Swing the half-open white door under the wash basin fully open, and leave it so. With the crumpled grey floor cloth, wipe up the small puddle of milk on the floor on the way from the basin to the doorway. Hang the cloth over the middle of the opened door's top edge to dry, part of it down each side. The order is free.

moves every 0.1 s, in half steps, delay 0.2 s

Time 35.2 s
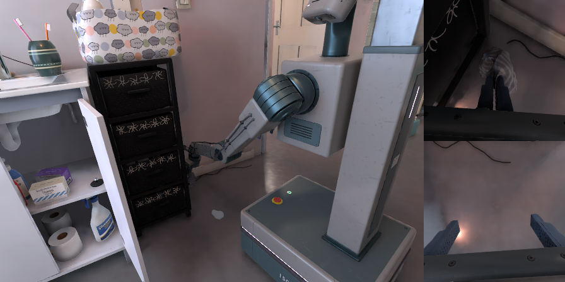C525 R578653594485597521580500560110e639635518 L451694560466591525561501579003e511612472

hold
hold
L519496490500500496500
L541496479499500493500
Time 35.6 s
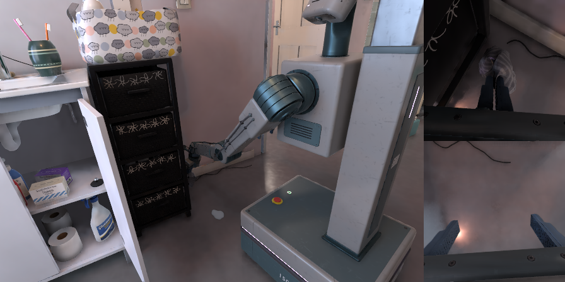C525 R578653594485597521580500560110e639635518 L451694560466591525561501579003e511612472

L575496463499502486500
L602496451496502482500
L620504438495502477500
L629514431494502474500
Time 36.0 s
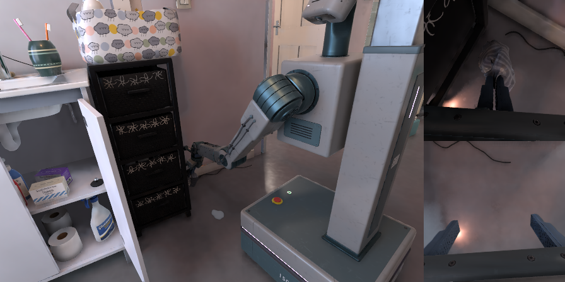C525 R578653594485597521580500560110e639635518 L458694556471592525561498579003e516617468

L624534424492502473500
L614552421493502471500
L602572419492502473500
L587588420494502474500
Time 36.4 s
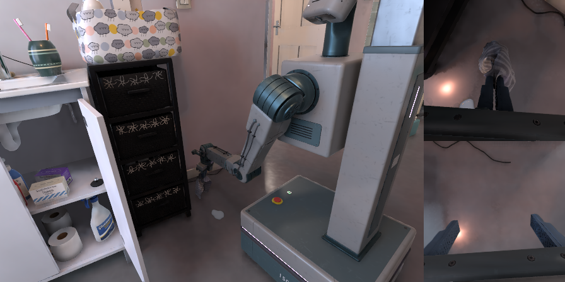C525 R578653594485597521580500560110e639635518 L477697545484596522561493579003e530628458

L575598425495502477500
L564604430495502479500
L549604445497502485500
L535600462499502490500
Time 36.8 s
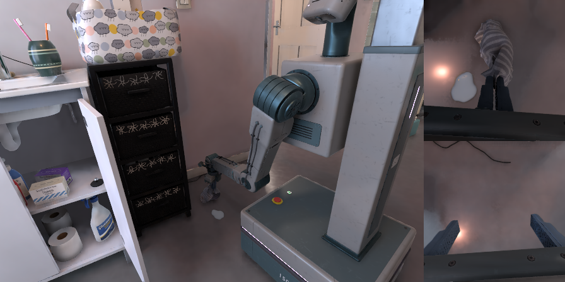C525 R578653594485597521580500560110e639635518 L491711533497598518561487579003e537634449

L520598479
L510594490499500497500
L503584495
L499568497
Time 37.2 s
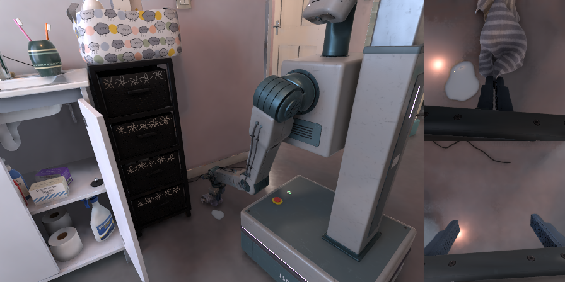C525 R578653594485597521580500560110e639635518 L497727527503599517561485578003e536635446

L501542498
L501520498
hold
hold
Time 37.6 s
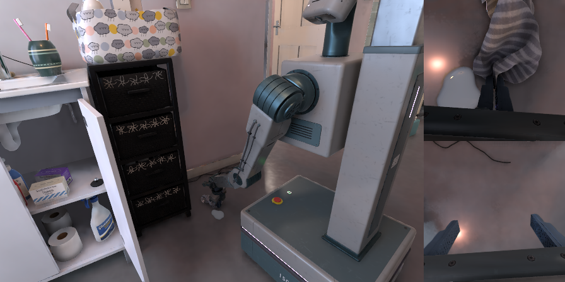C525 R578653594485597521580500560110e639635518 L497738527503599516560485578003e529631452

hold
hold
L469504474493500508500
L438506448487498516500
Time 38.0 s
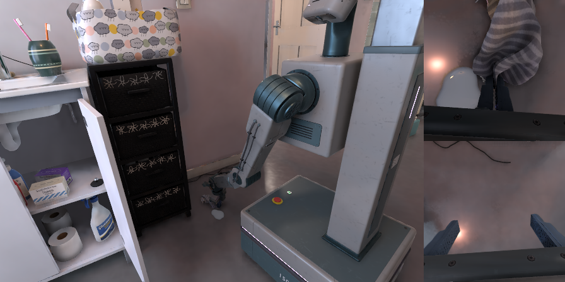C525 R578653594485597521580500560110e639635518 L497738527503599516560485578003e529631453

L409508425480498523500
L406508414478498524500
L441508413474498513500
L488508423475500500500
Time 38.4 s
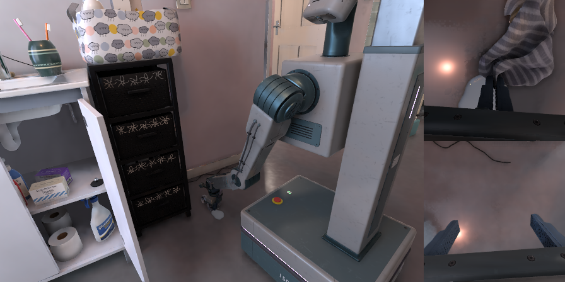C525 R579652594485597521580500560110e639635518 L488738520495599511561494579003e527632451

L540508465484500487500
L576508512498500478500
L603508550509500471500
L612508562515500469500
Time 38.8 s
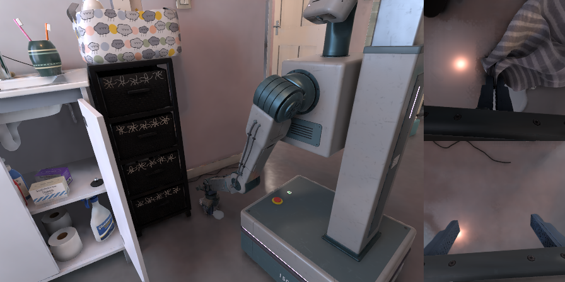C525 R578652594485597521580500560110e639635518 L485738512494600502561502580003e527633446

L597506535506500472500
R500498500 L574504490493502476500
L522506451483502489500
L470506426477502504500
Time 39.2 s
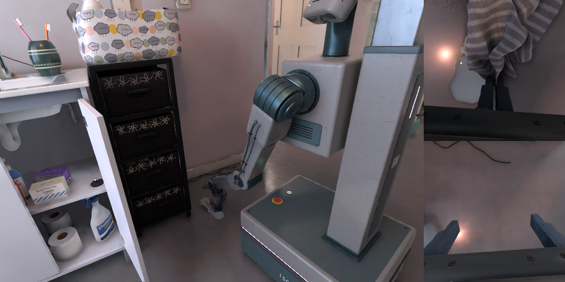C525 R578653594485597521580500560110e639635518 L500739519508599506560490580003e530632450

L426508414475500516500
L410506407474500522500
R500498500 L439506412473500512500
L487506424473500499500
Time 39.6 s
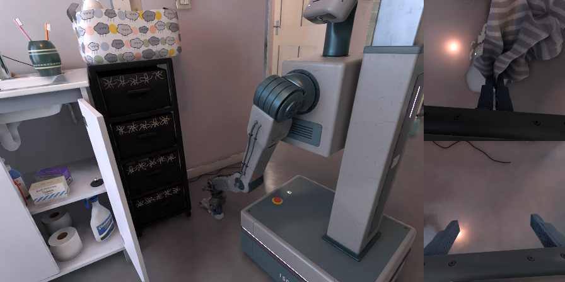C525 R579652594485597521580500560110e639635518 L496738510507600497561498579003e530634447

L539506467485500485500
L578506511498498478500
L604506548511498472500
R499498497 L611506563515498469500
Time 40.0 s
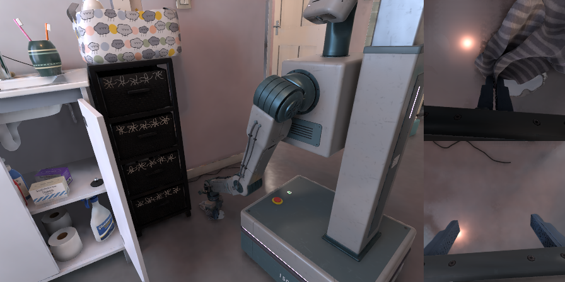C525 R578652594485597521580500560110e639635518 L493738502506599486561507579003e528635444

L600504534506500469500
L577504492492500473500
L524506452483502489500
L471506427477502504500
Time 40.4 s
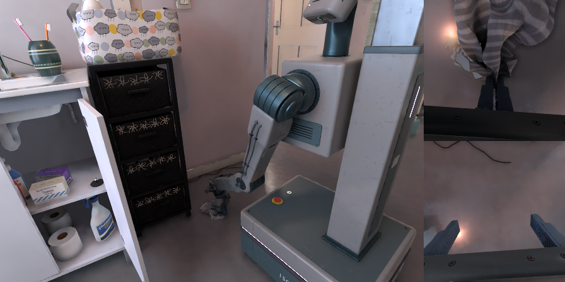C525 R578653593485597521580500560110e639635517 L507738509519598491560495580003e532633448

L428508410475504516500
R500498500 L411506405474504522500
L440506410473504512500
L488504423473502499500
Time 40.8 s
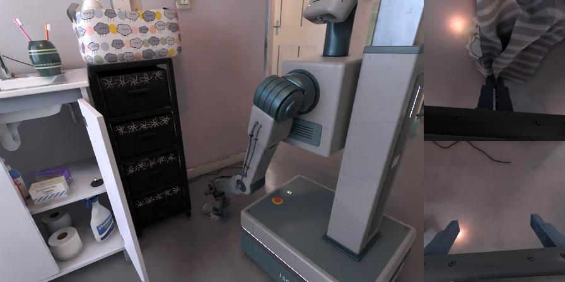C525 R579652593485597521580500560110e639635517 L504738500519597482561503579003e532634446

L540506465483498486500
L577506510496496477500
L603506550509494471500
L609506560515494469500
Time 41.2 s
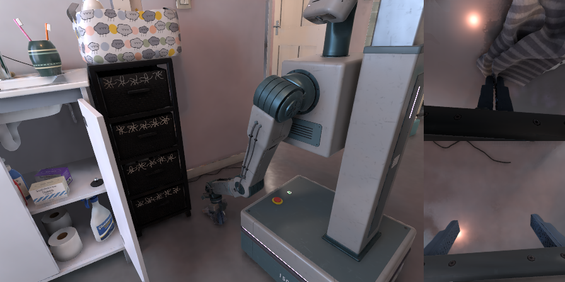C525 R578652594485597521580500560110e639635518 L501738491517594472562512578003e530635443

R500498500 L591504520500498470500
L564502462482500474500
R498498499 L540496410465504476500
L523486383460504481500
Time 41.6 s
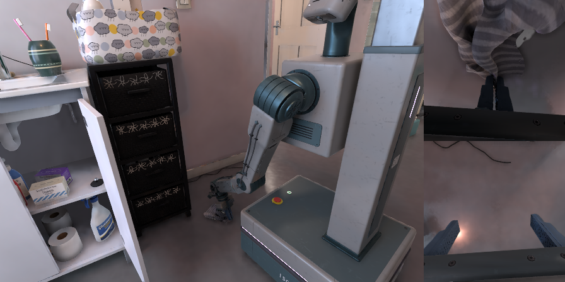C525 R578653594485597521580500560110e639635518 L514738498531592475560501580003e532634447

L504466393471504491500
R501496498 L485444419487502502500
R501496498 L473424442503502511500
L462404452515502518500
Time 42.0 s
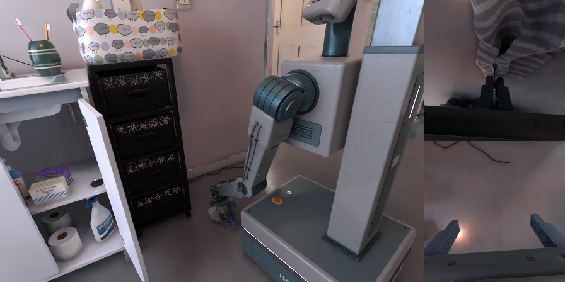C525 R578653594485597521580500560110e639635518 L518735483538583459562509578003e533636443

L455388453524500522500
L448374453530500528500
L445370451532500529500
L445370454532500529500
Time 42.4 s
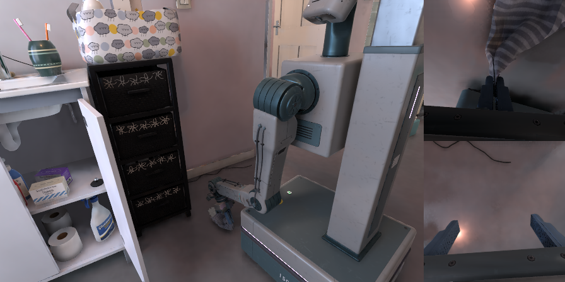C525 R578653593485597521580500560110e639635518 L512721475529590467562508578003e543641426

L449374456530500528500
L456392464526500523500
L465412472519500520500
L478444481512500511500
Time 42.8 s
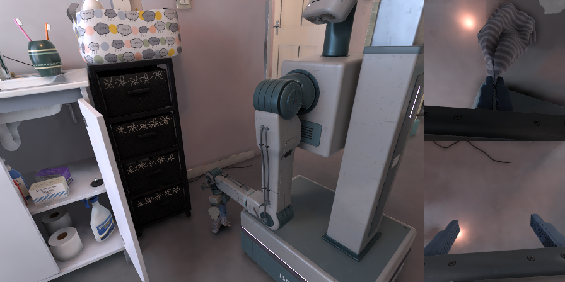C525 R578653593485597521580500560110e639635517 L503701468515598484561504579003e549643407

hold
hold
hold
hold
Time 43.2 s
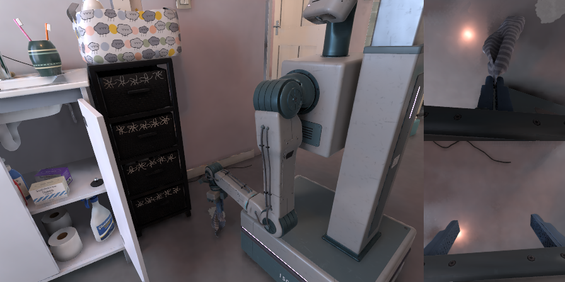C525 R578653593485597521580500560110e639635517 L499692466508599490561502580003e549643399

hold
hold
hold
hold
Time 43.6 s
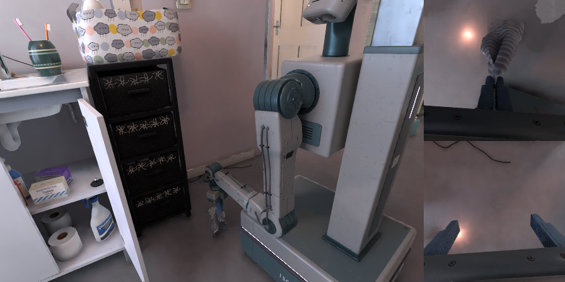C525 R578653593485597521580500560110e639635517 L499692465508599491560502580003e549643398

hold
hold
hold
hold
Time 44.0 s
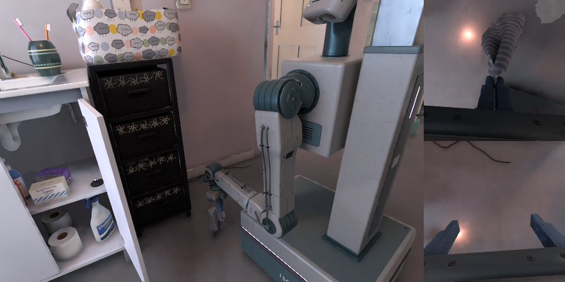C525 R578653593485597521580500560110e639635517 L499692465508599491560502580003e549643398

hold
hold
hold
hold
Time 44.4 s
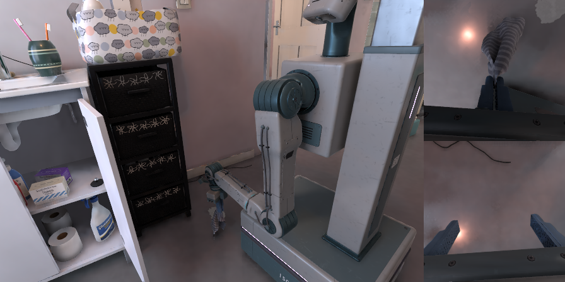C525 R578653593485597521580500560110e639635517 L499692465508599491561502580003e549643398

hold
hold
R500496500 L500496500
R500490500e497492501 L500490500e502492501
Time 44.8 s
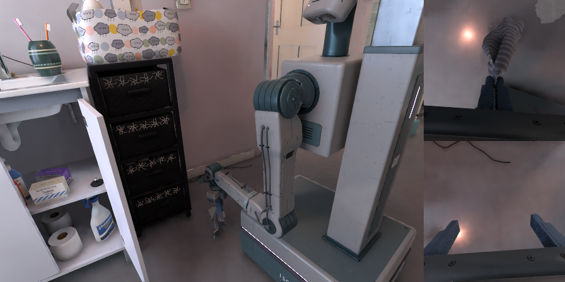C525 R578653593485597521580500560110e639635517 L499692465508599491561502580003e549643398

R500480500e499482502 L500480500e502484501
R500468500e500470500 L500470500e500470500
R500458500e500460500 L500458500e500460500
R500446500e499450502 L500448500e500452500
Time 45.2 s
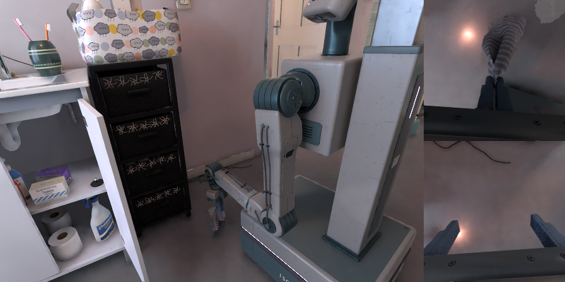C525 R578651594485597521580500560110e639634518 L499691465508599490561503580003e549642398

R501436498e498446504 L500438500e500446500
R501430498e498442504 L500430500e500444500
R501434498e499442502 L500434500e500442500
R500436500e499442502 L500434500e500442500
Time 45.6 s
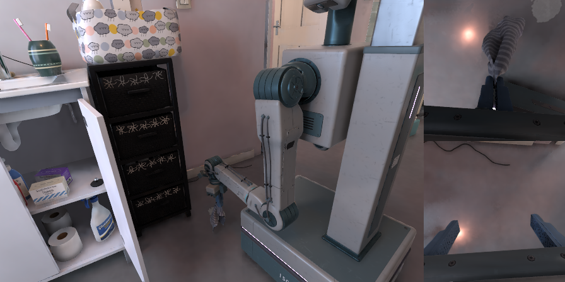C525 R578643594485597521580500560110e639627518 L499683465508599491561502580003e549635399

R500438500e499442502 L501440498e500442500
R500438500e499442502 L501440498e500442500
R501442498e498442499 L501444498e500442500
R501442498e498442499 L500442500e500442500
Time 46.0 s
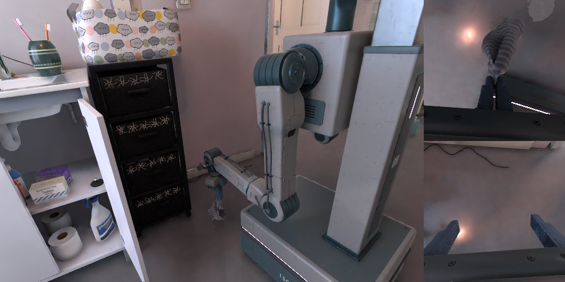C525 R578633594485597521580500560110e638618518 L499672466508599491560502580003e549626399

R501440498e498442499 L500440500e500442500
R500440500e498442499 L500440500e500442500
R500438500e500442500 L500440500e500442500
R500438500e499442502 L500438500e500442500
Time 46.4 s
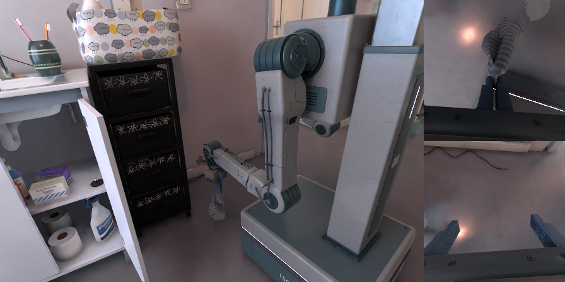C525 R578624594485597521580500560110e638609518 L499663465508599491561502580003e549616398

R501440498e500442500 L500440500e500442500
R501440498e498442499 L500440500e500442500
R501440498e498442499 L501440498e500442500
R500440500e497442501 L501440498e500442500
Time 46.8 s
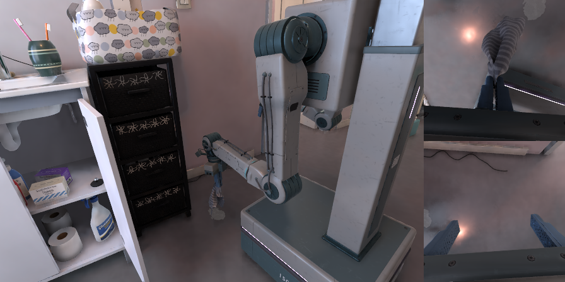C525 R578614594485597521580500560110e638600518 L499654466508599491560502580003e549607399

R500440500e497442501 L501440498e500442500
R500440500e498442499 L498442499e500442500
R501440498e498442499 L498442499e500442500
R501440498e498442499 L500442500e500442500
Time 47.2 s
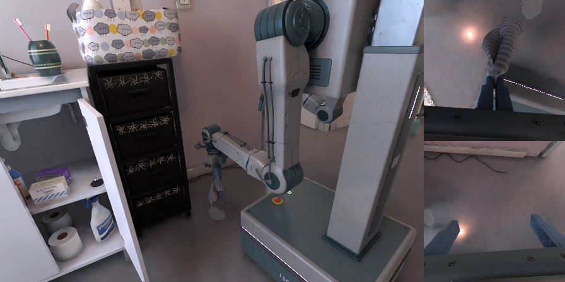C525 R578605594485597521580500560110e638590518 L500645465508599491560502580003e549598398

R501440498e498442499 L500440500e502442501
R501440498e498442499 L500440500e502442501
R501440498e498442499 L501440498e500442500
R499444497e498444499 L501444498e500442500
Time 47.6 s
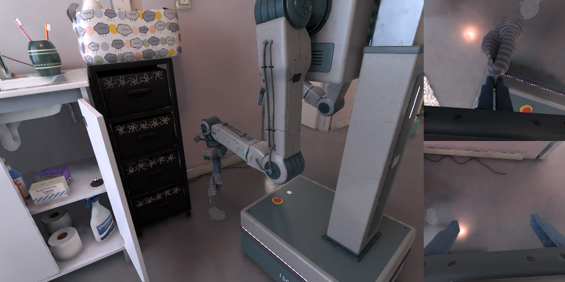C525 R578596594485597521580500560110e639581518 L499636465508599491560503580003e549589398

R498450499e499444497 L501452498e500444500
R500462500e500454496 L500462500e500452500
R500472500e499468497 L500474500e500466500
R501484498
